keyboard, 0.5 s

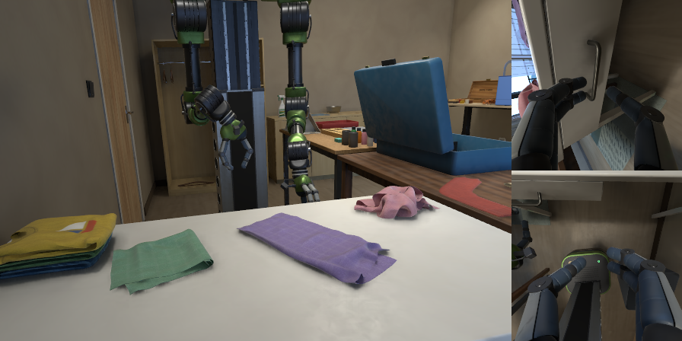R -76 242 1083, 5 99 -16, -95 0 -31, 30, tips 0 -24 145, 12 23 147, -12 23 147. L 180 412 1063, 19 58 -79, -14 81 56, 29, tips 0 23 146, 12 -23 147, -12 -23 147. Base. Camera 1149, -1 24 97, 100 4 0

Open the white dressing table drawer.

R> x1 L> d1 f6 s7 z3
